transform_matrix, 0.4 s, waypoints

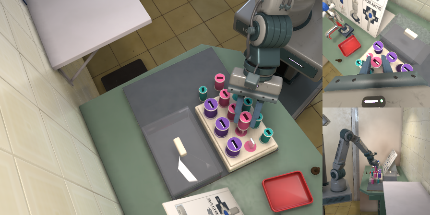R 504 167 154, 53 25 -81, 43 -90 -1, 29. Camera 781 285 874, -20 -37 -91, -70 70 -13
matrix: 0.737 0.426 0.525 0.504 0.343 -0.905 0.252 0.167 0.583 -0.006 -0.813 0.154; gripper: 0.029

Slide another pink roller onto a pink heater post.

matrix: 0.737 0.425 0.525 0.504 0.343 -0.905 0.251 0.166 0.582 -0.005 -0.813 0.122; gripper: 0.000
